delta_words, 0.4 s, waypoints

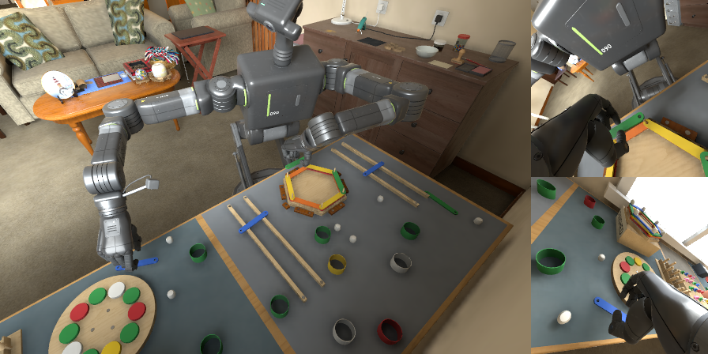R -350 603 321, 0 100 0, 21 0 -98, 12, tips 17 27 106, 17 67 108, 7 43 74, -10 40 66, -21 39 59. L 95 572 645, 2 100 1, 59 0 -81, 4, tips 18 -32 107, 18 -59 108, 6 -44 64, -10 -42 58, -22 -41 52. Base. Camera 637, -2 70 71, 100 3 0

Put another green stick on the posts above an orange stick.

R right 0 open 1t500499500i500500500m500500500r500500500l500500500 L down 23 near 1 ccw 1 tipright 1 close 4t500497498i501504498m500500500r500500500l501501501 B500500500
